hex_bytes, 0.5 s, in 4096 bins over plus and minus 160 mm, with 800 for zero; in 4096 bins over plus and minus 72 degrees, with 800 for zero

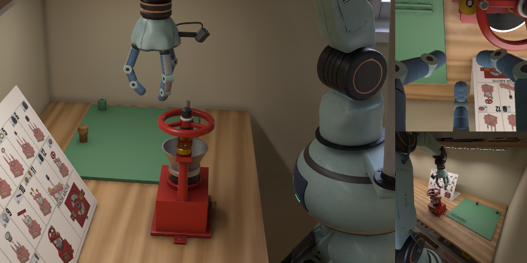R -65 436 1085, 1 100 0, -52 1 -85, 41, tips 0 -28 147, 24 14 147, -25 14 146. Base. Camera 692, 2 44 90, 100 -4 0

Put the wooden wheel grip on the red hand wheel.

31B678A89800800800B63800800800800800800800800800800800800
